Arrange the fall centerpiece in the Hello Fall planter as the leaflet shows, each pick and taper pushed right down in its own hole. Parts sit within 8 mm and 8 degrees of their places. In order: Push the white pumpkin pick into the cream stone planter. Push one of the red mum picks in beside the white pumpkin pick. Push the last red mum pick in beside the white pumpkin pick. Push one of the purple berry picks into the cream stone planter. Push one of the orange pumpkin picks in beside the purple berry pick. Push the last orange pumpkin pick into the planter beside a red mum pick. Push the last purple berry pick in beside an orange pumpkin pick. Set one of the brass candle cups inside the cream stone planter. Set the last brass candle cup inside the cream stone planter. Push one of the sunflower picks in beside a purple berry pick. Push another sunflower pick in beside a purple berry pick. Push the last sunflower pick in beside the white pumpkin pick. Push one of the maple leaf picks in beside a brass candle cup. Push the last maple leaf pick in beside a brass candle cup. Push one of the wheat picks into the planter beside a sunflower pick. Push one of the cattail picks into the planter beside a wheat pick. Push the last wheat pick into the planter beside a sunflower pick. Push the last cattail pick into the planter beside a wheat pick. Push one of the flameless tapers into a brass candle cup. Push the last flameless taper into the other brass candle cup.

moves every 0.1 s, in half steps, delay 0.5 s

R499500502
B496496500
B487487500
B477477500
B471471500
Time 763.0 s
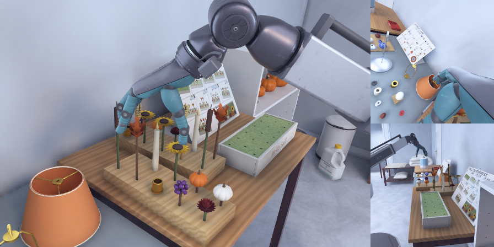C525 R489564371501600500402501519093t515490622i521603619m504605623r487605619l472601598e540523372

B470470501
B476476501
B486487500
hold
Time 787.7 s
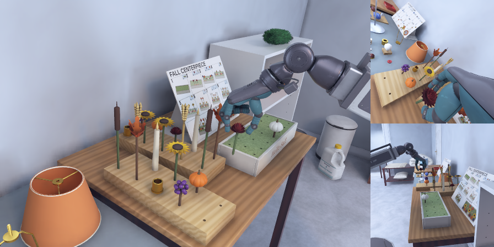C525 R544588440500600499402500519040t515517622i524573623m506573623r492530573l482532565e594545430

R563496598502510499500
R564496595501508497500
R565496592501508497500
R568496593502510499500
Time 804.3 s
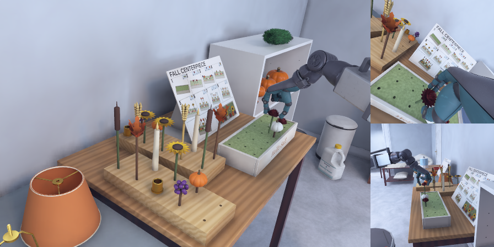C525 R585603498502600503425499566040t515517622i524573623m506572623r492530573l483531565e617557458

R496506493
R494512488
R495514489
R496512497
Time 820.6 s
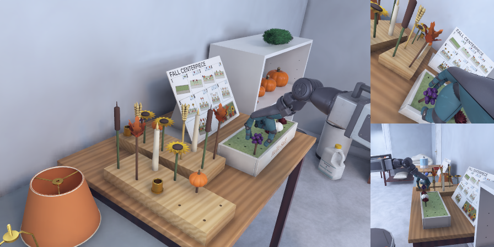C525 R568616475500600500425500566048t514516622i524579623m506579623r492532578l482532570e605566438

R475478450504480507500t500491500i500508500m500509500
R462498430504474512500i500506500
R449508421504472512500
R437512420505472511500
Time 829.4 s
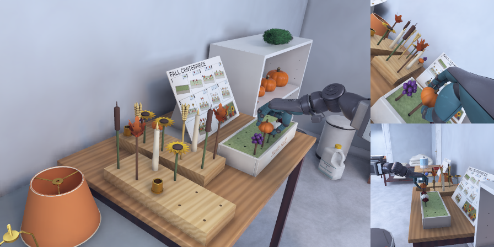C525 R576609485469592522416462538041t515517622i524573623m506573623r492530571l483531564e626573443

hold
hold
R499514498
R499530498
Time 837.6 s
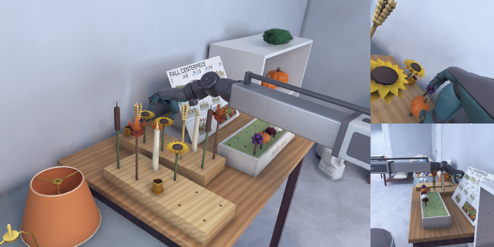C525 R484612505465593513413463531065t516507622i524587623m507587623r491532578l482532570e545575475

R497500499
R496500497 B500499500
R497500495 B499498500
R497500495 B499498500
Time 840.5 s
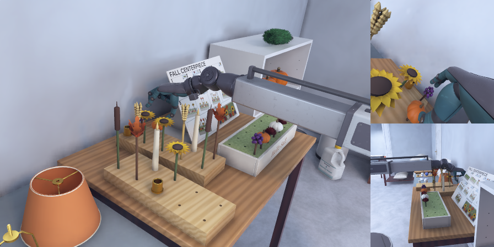C525 R484609504465593512413463531069t515506622i524590623m507590623r491532578l482532570e547573477

R479500472 B493484500
R477500469 B493484500
R480500470 B493483500
R480500470 B493483500
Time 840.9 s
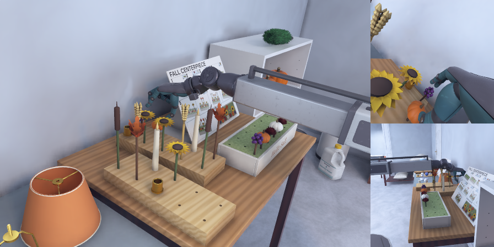C525 R484609504465593512413463531069t515506622i524590623m507590623r491532578l482532570e547573477

R478500471 B492483500
R478500471 B492484500
R478498471 B493484500
R478500471 B493484500
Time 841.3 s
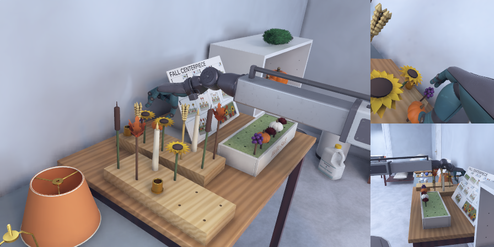C525 R484610504465593512413463531069t515506622i524590623m507590623r491532578l482532570e548573478

R476500470 B493483500
R481500471 B493484500
R479500472 B493484500
R478500471 B493484500
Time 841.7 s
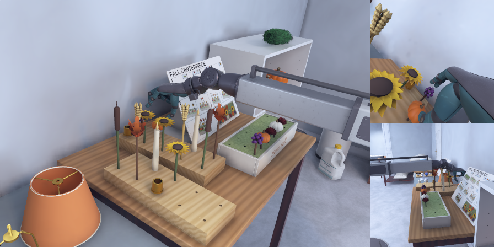C525 R484610504465593512413463531069t515506622i524590623m507590623r491532578l482532570e548573479

R482500473 B493485500
R482500473 B493485500
R482500473 B493485500
R481498476 B494486500
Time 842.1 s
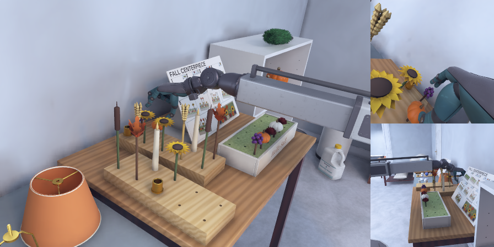C525 R484610504465593512413463531069t515506622i524590623m507590623r491532578l482532570e548573480

R482500478 B494487500
R481500476 B494487500
R483500475 B494487500
R485498479 B495488500
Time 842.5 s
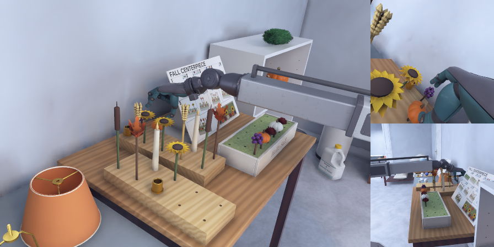C525 R484610504465593512413463531069t515506622i524590623m507590623r491532578l482532570e549573480

R486500480 B495488500
R486500480 B495489500
R486500482 B495490500
R488500481 B496490500
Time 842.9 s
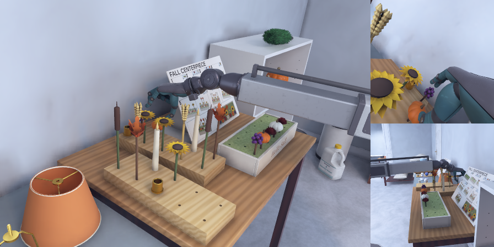C525 R484610504465593513413463531069t515506622i524590623m507590623r491532578l482532570e549573481

R489500483 B496491500
R489500488 B496492500
R488498486 B497492500
R491500487 B497493500
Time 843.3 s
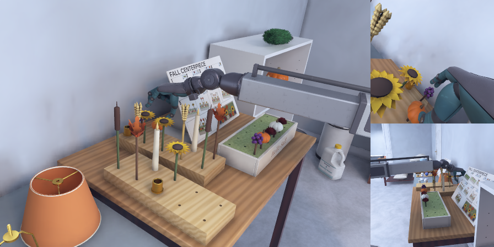C525 R484610504465593512413463531069t515506622i524590623m507590623r491532578l482532570e550573482

R492502488 B497494500
R495500489 B498495500
R494498492 B498495500
R493500495 B498496500
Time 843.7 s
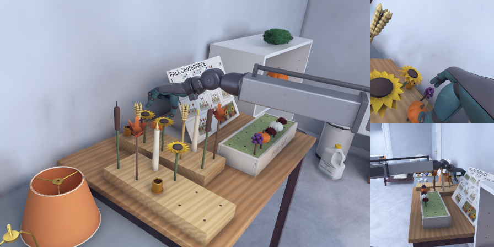C525 R484609504465593513413463531069t515506622i524590623m507590623r491532578l482532570e550573482

R496500496 B498496500
R498500496
R499500498
B500499500
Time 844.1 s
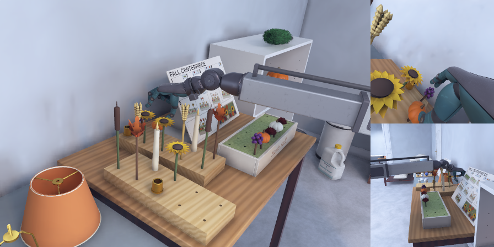C525 R484610504465593513413463531069t515506622i524590623m507590623r491532578l482532570e550573482

hold
hold
hold
R500502500
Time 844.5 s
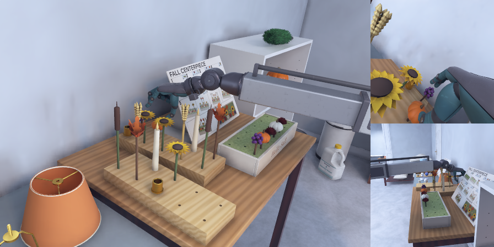C525 R484610504465593512413463531069t515506622i524590623m507590623r491532578l482532570e550573482

R502518504
R505536506
R504548504
R502550504t500502500m500498500
R499544503t500505500i500496500m500495500
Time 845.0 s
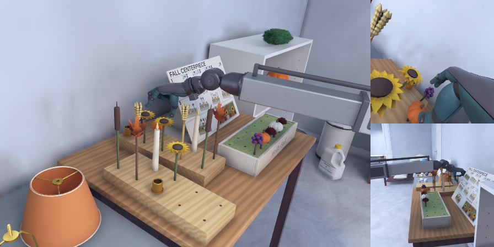C525 R484610504465593513413463531069t515506622i524590623m507590623r491532578l482532570e550573483

R500538500m500495500
R500524500i500495500m500495500
Rt499502500i500495500m500496500
Rm500497500
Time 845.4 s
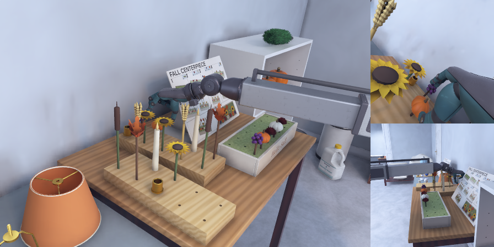C525 R484616505465593512413463531069t515506622i524590623m507590623r491532578l482532570e551579483

Rt500503500i500496500m500496500
Rt500506500i500494500m500494500
Rt500509500
Rt500510500i500495500m500495500
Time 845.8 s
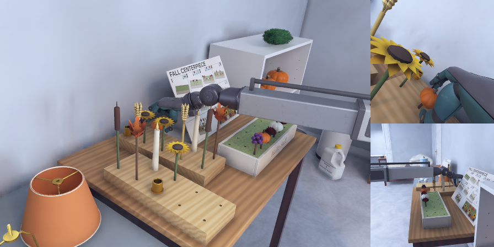C525 R484624505465593512413463531060t516510622i524585623m507584623r491532578l482532570e551586483

Ri500495500m500495500
Rt500495500i500499500m499500500
Rt500499499i500499500m500499500r500499497l501500499
Rt500501499r500499496l501499497
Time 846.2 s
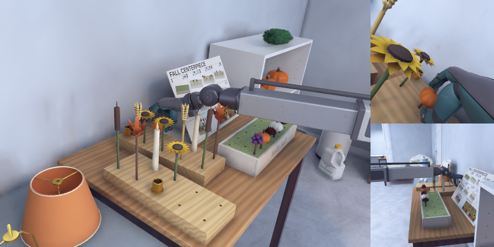C525 R484624505465593513413463531048t515515622i524578623m506578623r491532578l482532570e551586483

Rt500505499i500496500m500496500r500499496l501499496
Rr500499496l501499496
Ri499496499m500496499r500499496
Rt501505499r500499496
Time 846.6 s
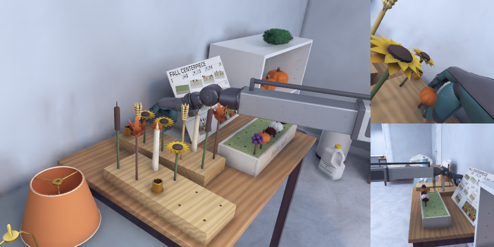C525 R484624505465593513413463531043t515517623i524575623m506575623r491531578l482532570e551586483

Rl501500499
Ri500497500
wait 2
R501500502
hold
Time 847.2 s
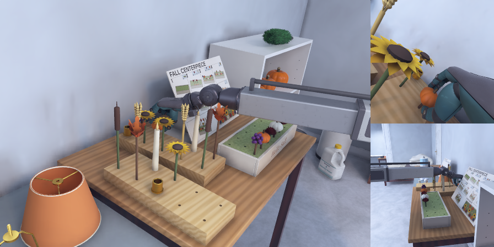C525 R484624505465593513413463531041t515517622i524573623m506573623r492530572l483531564e551586483

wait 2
R500472500
R500444500t499504500r500500498
R500420500
R500410500
R500406500t501506499m500498500
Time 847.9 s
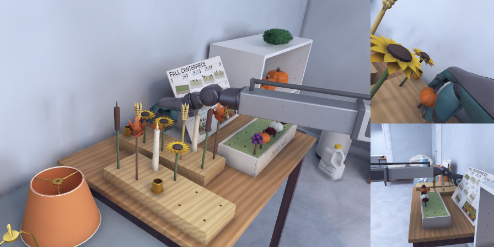C525 R484624505465593513413463531041t515518622i524573623m506573623r492529571l483531563e551586483

R503410501
R514424497
R531442495
R561462487500498500500
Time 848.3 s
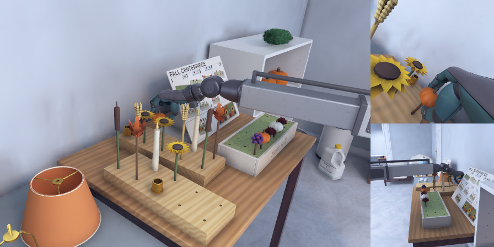C525 R484611505465593513413463531041t514517622i524573623m506573623r492529571l483531563e551573483

R590478483
R608490483500498500500
R613498488500498500500
R615500498
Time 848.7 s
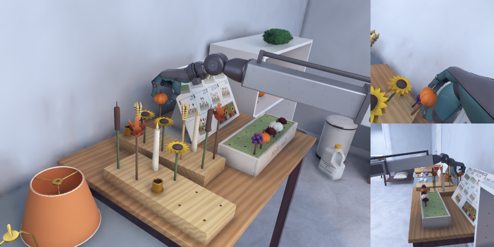C525 R486594504465593513413463531041t515518622i524573623m506573623r492529571l483531563e554559483

R615500507499498498500
R615500515499496498500
R615500523499496498500
R613500532
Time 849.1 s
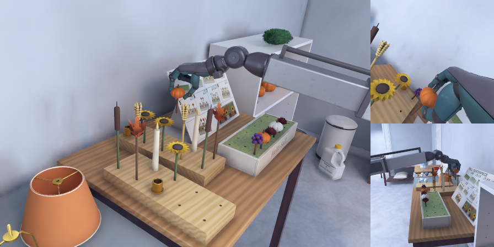C525 R506590501464593512412462530041t515518622i524573623m506573623r492529571l483531563e575557479

R611500538499498498500
R608500541499496498500
R609502543
R608502544499498498500
